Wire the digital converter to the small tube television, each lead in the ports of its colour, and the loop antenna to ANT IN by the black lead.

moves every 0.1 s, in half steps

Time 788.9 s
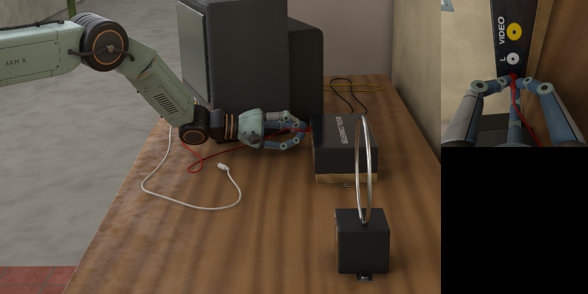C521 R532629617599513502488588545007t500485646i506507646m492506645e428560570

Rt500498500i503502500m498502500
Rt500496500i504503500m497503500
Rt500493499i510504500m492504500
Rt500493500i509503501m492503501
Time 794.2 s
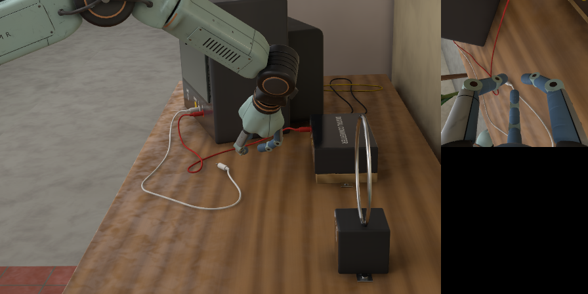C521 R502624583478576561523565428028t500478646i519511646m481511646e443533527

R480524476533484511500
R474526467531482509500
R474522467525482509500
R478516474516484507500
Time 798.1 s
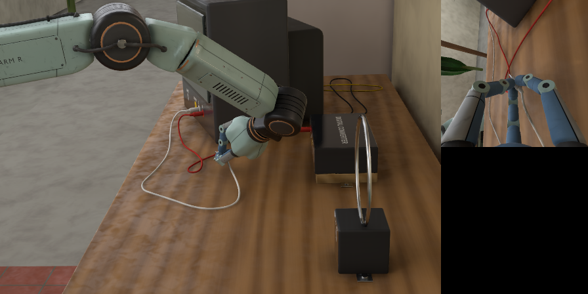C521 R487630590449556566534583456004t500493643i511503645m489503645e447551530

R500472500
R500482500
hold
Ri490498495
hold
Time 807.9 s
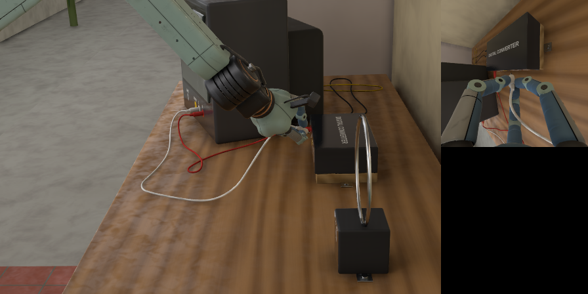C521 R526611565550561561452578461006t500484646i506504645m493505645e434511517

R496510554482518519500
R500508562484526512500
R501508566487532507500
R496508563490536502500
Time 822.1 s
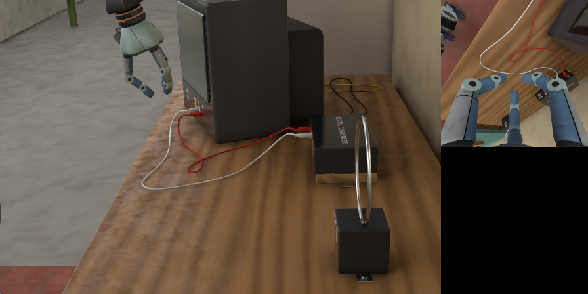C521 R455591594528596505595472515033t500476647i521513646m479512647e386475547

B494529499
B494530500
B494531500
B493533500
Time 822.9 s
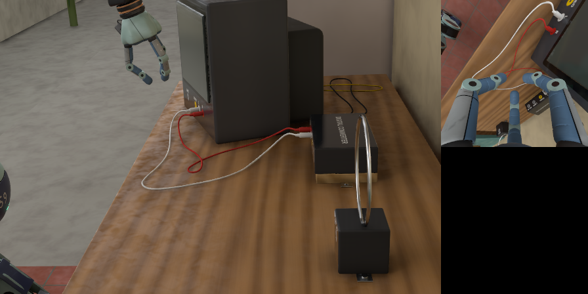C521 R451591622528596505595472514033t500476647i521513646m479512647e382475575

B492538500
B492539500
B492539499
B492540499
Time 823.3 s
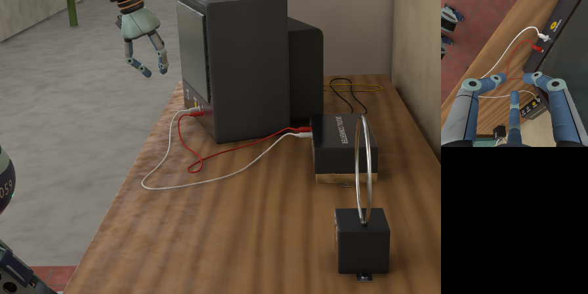C521 R449591639528596505595472514033t500476647i521513646m479512647e380475592

B492540499
B492541500
B491541500
B491541500
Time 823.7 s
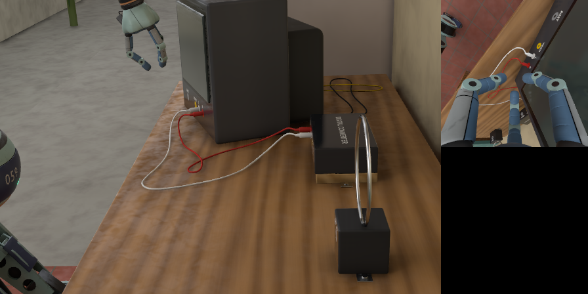C521 R447591657528596505595472514033t500476647i521513646m479512647e378475610

B492541499
B492541499
B492540499
B492540500
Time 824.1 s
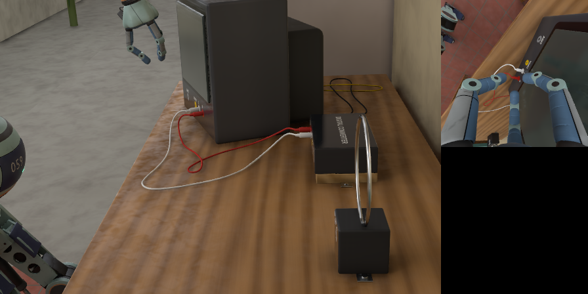C521 R445591674528596505595472514033t500476647i521513646m479512647e376475628

B492540500
B491541499
B491540499
B492539500
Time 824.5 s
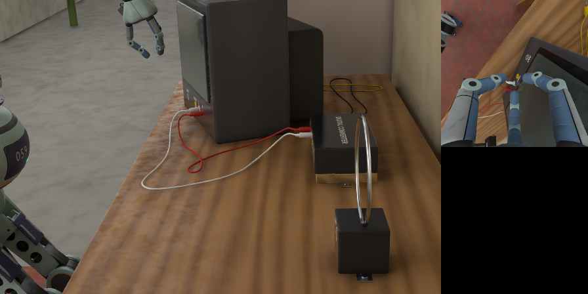C521 R443591690528596505595472514033t500476647i521513646m479512647e373475646

R500500498 B493538500
B493538499
B492537499
B492536500
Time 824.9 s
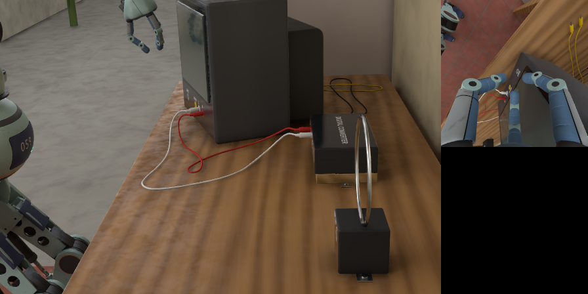C521 R441591709528596505595472514033t500476647i521513646m479512647e372475663

B493535500
B493534499
B493533499
B494532500
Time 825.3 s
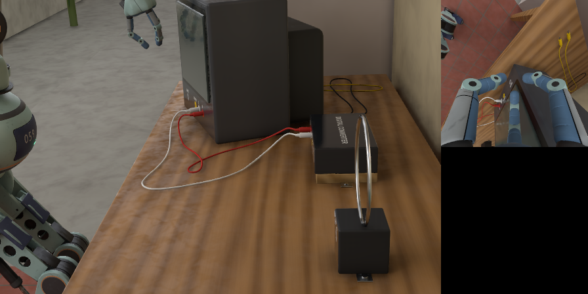C521 R439591723528596505595472513033t500476647i521513646m479512647e370475677

B494530500
B494528500
B494527499
B495527499
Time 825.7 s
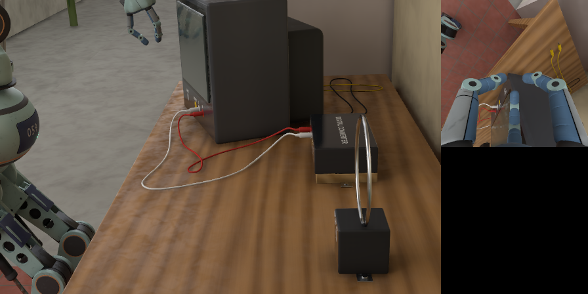C521 R438591736528596505595472513033t500476647i521513646m479512647e368475690

B495525500
B495523500
B496521500
B496519500
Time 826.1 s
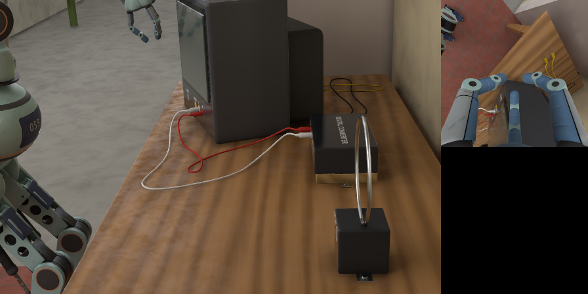C521 R436591746528596505595472513033t500476647i521513646m479512647e367475700

B496518500
B497516500
B497514500
B497512499
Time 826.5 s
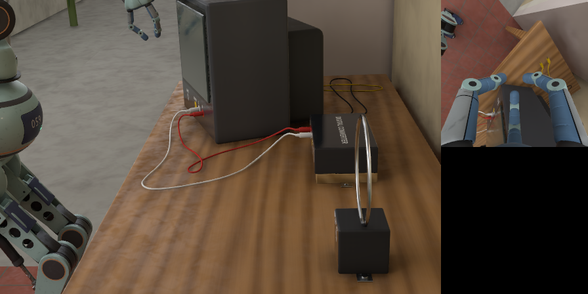C521 R436591753528596505595472513033t500476647i521513646m479512647e366475708

B498510499
B499509500
B499507500
B499505500
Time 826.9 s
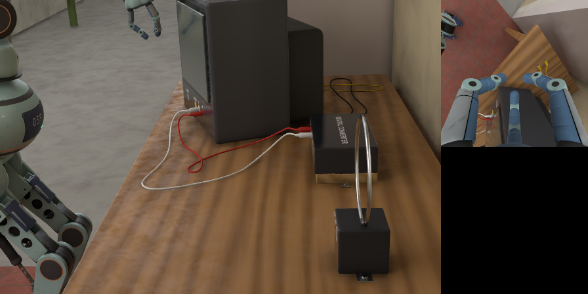C521 R435591757528596505595472513033t500476647i521513646m479512647e366475711

hold
hold
hold
hold
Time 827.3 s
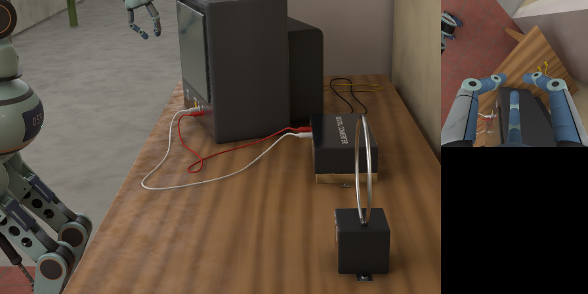C521 R435591758528596505595472513033t500476647i521513646m479512647e366475712

hold
R513504501502510501500
R525508500506522500500
R535512499509530502500
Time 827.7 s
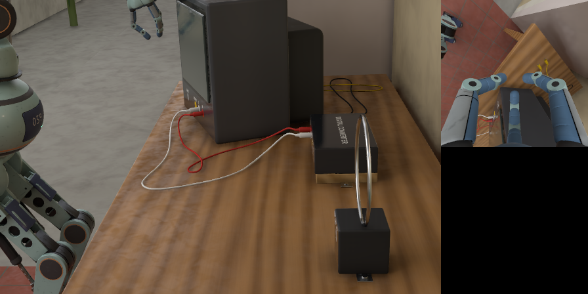C521 R438592758528596505596472505033t500476647i521513646m479512647e368476713

R539514500509534502500
R539516500509536504500
R540516502511536503500
R539516500511536501500
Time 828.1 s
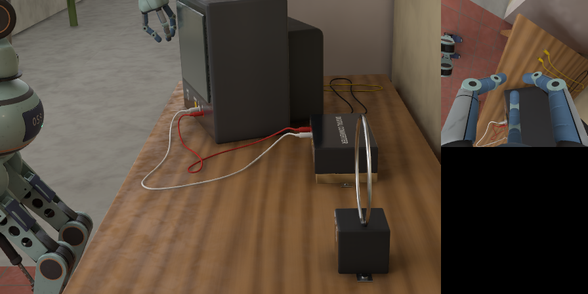C521 R446595758526596504594475478033t500476647i521513646m479512647e374480716

R539518500509536502500
R537518501509536502500
R537518501509536502500
R537518501509536504500
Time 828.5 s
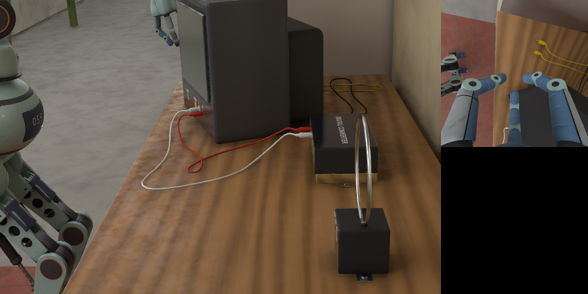C521 R454599758525597504585479452033t500476647i521513646m479512647e381484718

R538518503509536504500
R538518503509536504500
R535518501509536502500
R535518501509536504500
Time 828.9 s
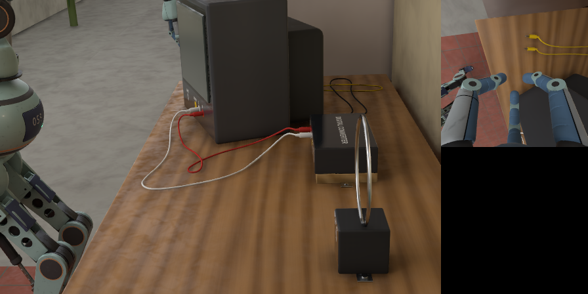C521 R462603759523597504570486430033t500476647i521513646m479512647e388490721

R536518503509538504500
R536520503507536504500
R536520503505536505500
R534520504506536507500
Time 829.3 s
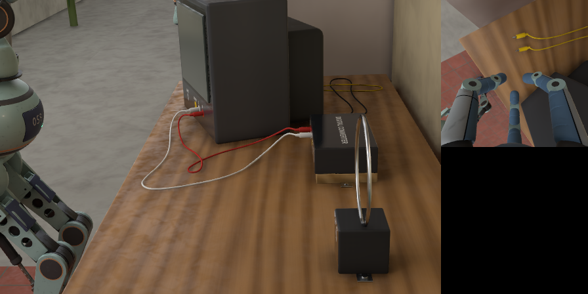C521 R470607759520598503548493412033t500476647i521513646m479512647e395496723

R532520504506536507500
R532520504506536507500
R532518502504536507500
R532518502504536507500
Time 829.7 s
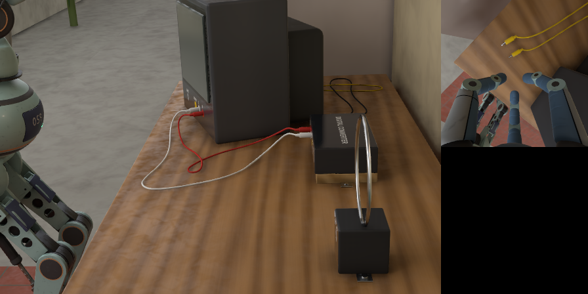C521 R477612760515599502522498403033t500476647i521513646m479512647e401504725

R530518505504536507500
R528520505502536510500
R526518504502534510500
R523518502501534510500
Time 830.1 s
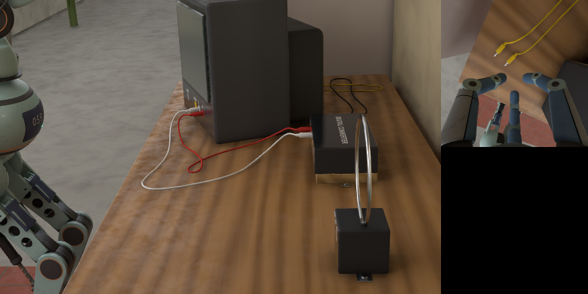C521 R483616761508600501496501400033t500476647i521513646m479512647e407514727

R521516503501536512500
R517514502501530510500
R513512501500522508500
R506506500499512504500
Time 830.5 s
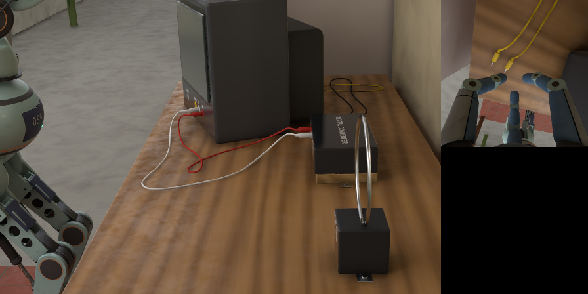C521 R486619761500600500474500404033t500476647i521513646m479512647e412524728

hold
hold
hold
R501526506
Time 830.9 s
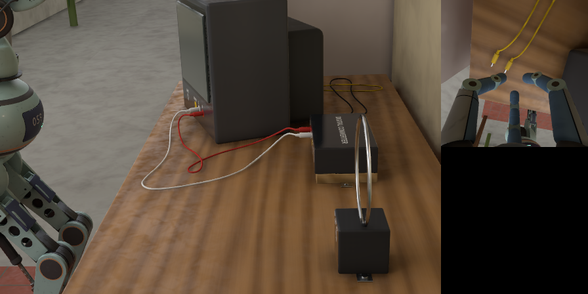C521 R487619761500600500472500404033t500476647i521513646m479512647e413524728

R502552510502500500500
R503564512
R502562510
R502548508500498498500
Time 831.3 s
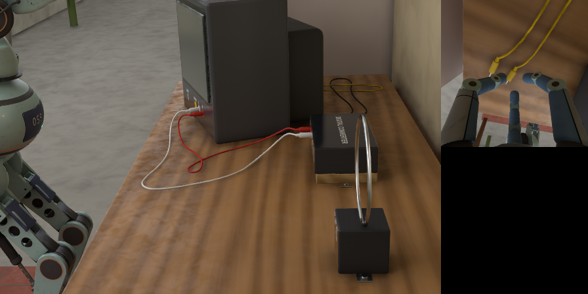C521 R487633764500600500472500404033t500476647i521513646m479512647e415532730

R501534504
R500528502
R500524500
R500514500
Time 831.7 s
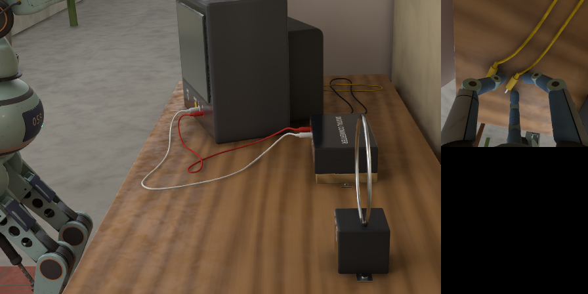C521 R487638764501600500473500404033t500476647i521513646m479512647e416536731

R500506498t500499500
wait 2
R500504500t500501500
Rt500504499i496497499m505498499
R500502500t500508498i492495497m509495497
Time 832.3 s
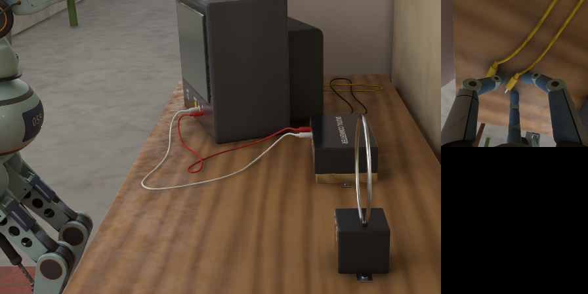C521 R487638764501600500473500404030t500477646i520511646m480511646e416536731

R500502500500498500500t500509496i489494495m512493495
R496502499500488500500t500508497i491495496m510494496
R489500499500478500500t500505498
R487498499500470500500m503498499
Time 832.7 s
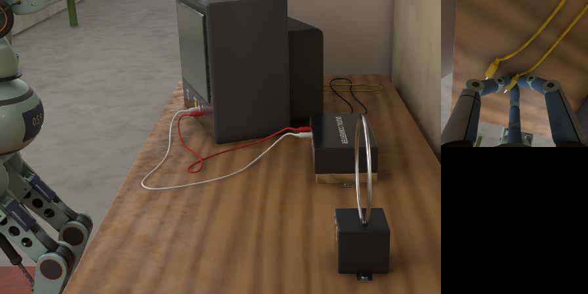C521 R486638764500600500481500402012t500484644i512507643m490506643e416535731

R485500500500464500500t500503499i498498500m500499500
R484500500500462500500t500502500i500499501m498500501
R484500500500464500500i500498501
R484500500500464502500t500503500
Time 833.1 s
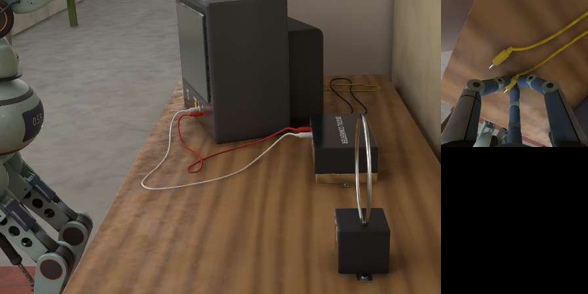C521 R483638764501600500511500401012t500484645i512507644m489507643e415531731

R484502500500464502500i499497499m500499500
R484502500500464500500t500504499i498497499m501498500
R481502499500462500500i497496499
R481502499500462500500t500505498i497496498m502497499
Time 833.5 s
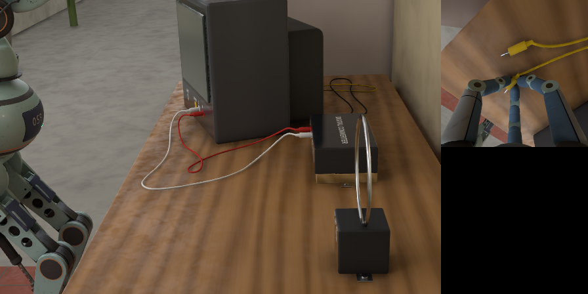C521 R479638764500600501539500408011t500485645i511507644m490506644e413528731

R482502501500464500500t500506497i495495497m503497498
R482502501500464500500
R482502501500464500500t500507497i495495497m504496498
R481502499499464502500
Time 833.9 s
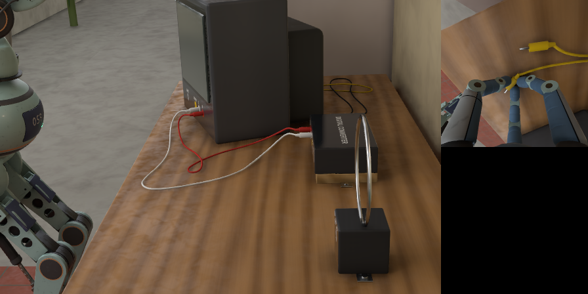C521 R475638764500600501562500422010t500485645i511507644m491506643e412525731

R483502496499462502500i495494497m503496499
R488502495500462500500
R492502492500462500500
R495502489500464500500
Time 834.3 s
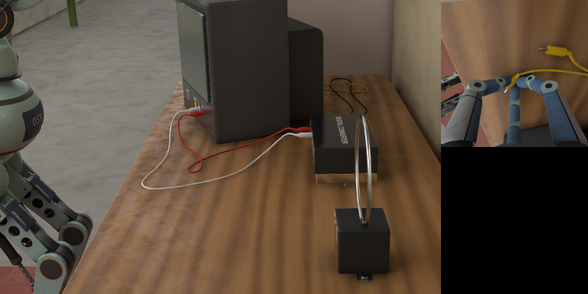C521 R473638762500600500582500442009t500485645i510507644m491506644e411522730

R497502486500464500500
R498502484500464500500i495496498m504497498
R500502484500464500500
R502502485500464500500
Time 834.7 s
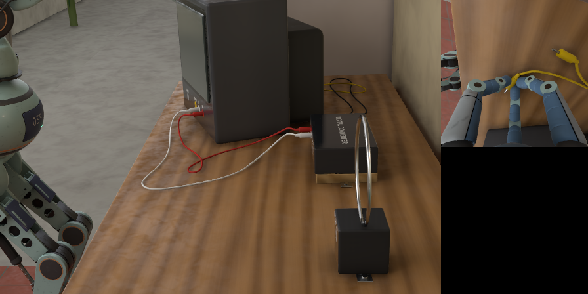C521 R472638759500600501594500466008t500485645i509507644m492506643e411521729

R502502485500462500500
R502502485498462500500t500505498i498497498m502497498
R504502484498464500500
R505502486500464500500
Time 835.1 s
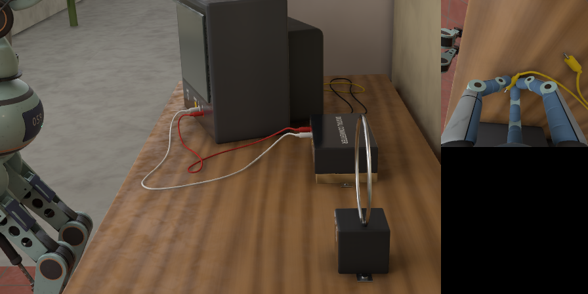C521 R473638756500600500600500493008t500485645i508507643m492506643e411521727

R507502486500462500500
R507502488500462500500t500507497i497496498m503496498
R509502487500464500500
R511502487500464500500
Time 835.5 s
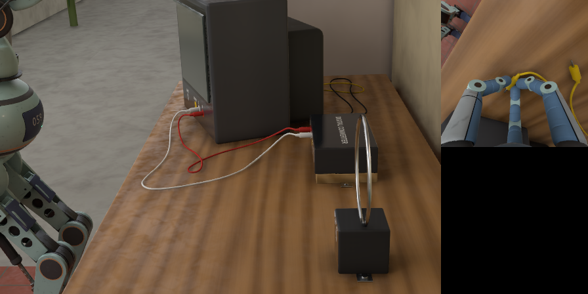C521 R474638754500600500598500521008t500485645i508507643m492506643e412521726

R512502489500464500500
R512502491500462500500
R513502493500462500500
R513502493500462500500
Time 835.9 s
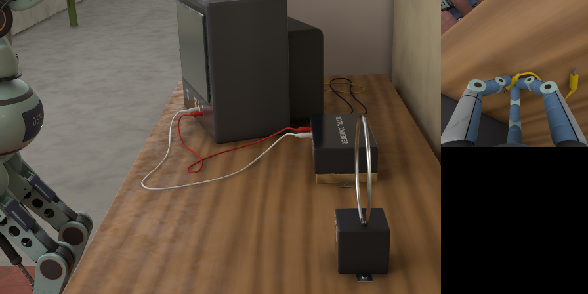C521 R476638752500600500588500548008t500485645i508507643m492506643e413522725

R513502495500464500500
R513502495500464500500
R513502495500464500500
R516502496500462500500
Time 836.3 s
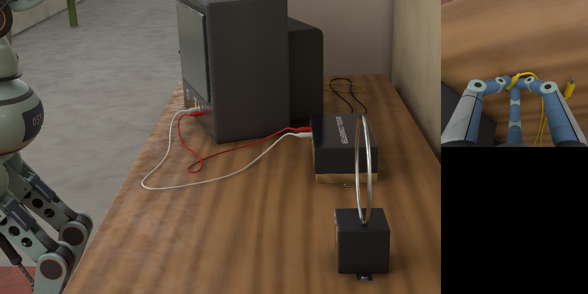C521 R479638751499600500572500570008t500485645i508507643m492506643e414524724

R516502496500464500500
R516502498500464498500
R516502498500464498500
R514502498500468500500i498495498
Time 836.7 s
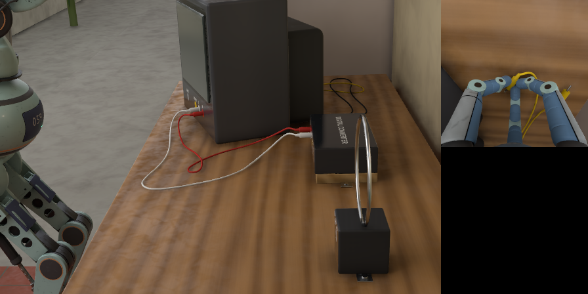C521 R482638750500600500550500586008t500485645i507507643m492506643e415526724

R512502497500476500500
R508502498500486500500
Rt500505498i499496499m502497499
Rt500502500i499499500m501499500
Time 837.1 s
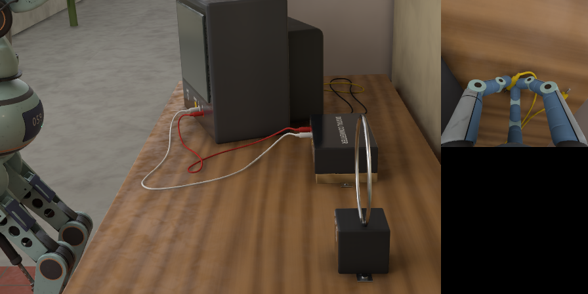C521 R483638750499600500542500591008t500485645i508507643m493506643e415527724

Rt500499500i501501500m499501500
Rt500497500i503502500m497502500
Rt500496500m496502500
Ri503501500
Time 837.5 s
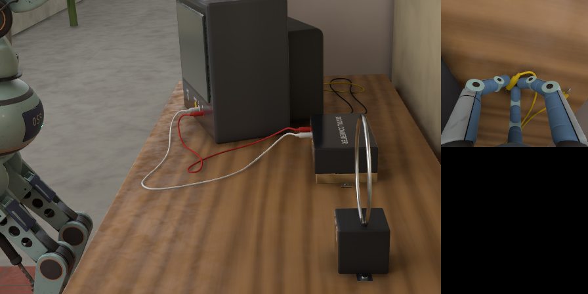C521 R483638750499600500543500591013t500482645i510509643m490508643e415527724

Rt500498500
R500500500t500498500
R500498500
R500488500
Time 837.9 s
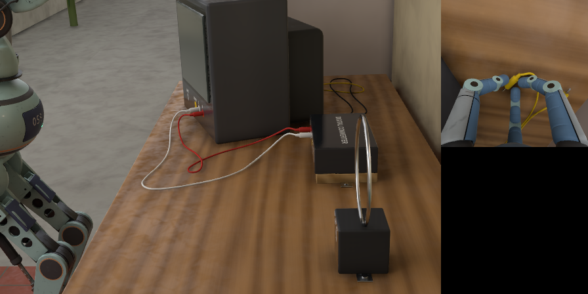C521 R483638750500600500543500590016t500480645i511509643m489509643e415527724

R500474500i503501501m497501501
R500456500t500499501i505501502m495502502
R500448500i506501503m494502503
R500462500t500499501
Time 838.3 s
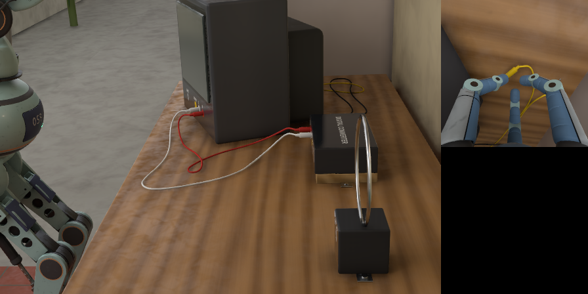C521 R483628750500600500543500590023t500479646i516510645m484510646e413522723

Ri503501501m497501501
Ri502501501
Rt500499500m498500500
R500500500500498500500
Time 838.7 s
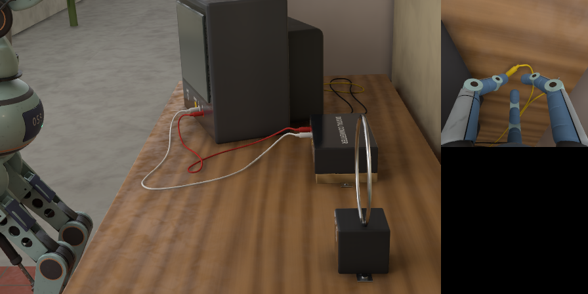C521 R483628750500600500543500590027t500478646i518511646m482511646e413521723

R497498503495490495500i501500500
R495496505492482492500
R492496508487476489500
R490496509485472489500
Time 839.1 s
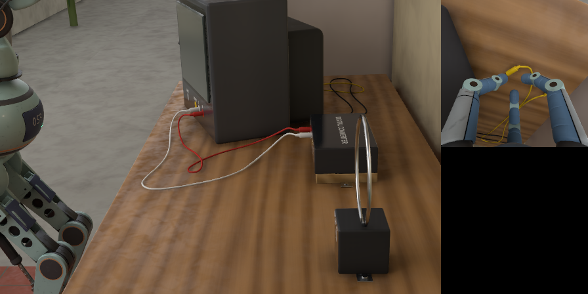C521 R482627751507600493529505596028t500478646i519511646m481511646e411519725

R488494511485468489500
R488494509483468490500
R486494512483468490500
R486496512483470490500
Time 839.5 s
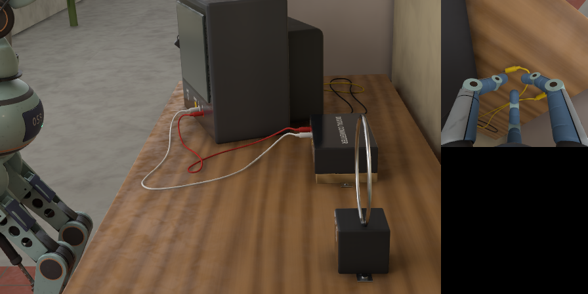C521 R479626753517597484506515599028t500478646i519511646m481511646e407515729

R485498512482470492500
R483498513480470493500
R483498513478472493500
R483500513478472493500
